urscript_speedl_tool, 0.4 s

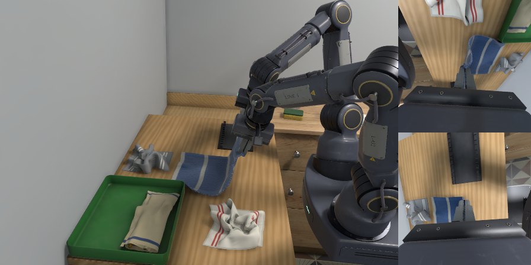R 174 541 1155, -17 93 33, 97 23 -13, 3. L 145 540 947, -17 91 37, -96 -23 13, 3. Base. Camera 706, 1 46 89, 100 -2 0

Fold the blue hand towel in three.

speedl(in_tool([-0.020, 0.095, 0.059, -0.22, 0.00, -0.08]), a=5) # right
rq_move(254) # right
speedl(in_tool([0.021, -0.096, 0.059, 0.21, 0.00, -0.08]), a=5) # left
rq_move(251) # left
set_base([0.000, 0.000, 0.000])
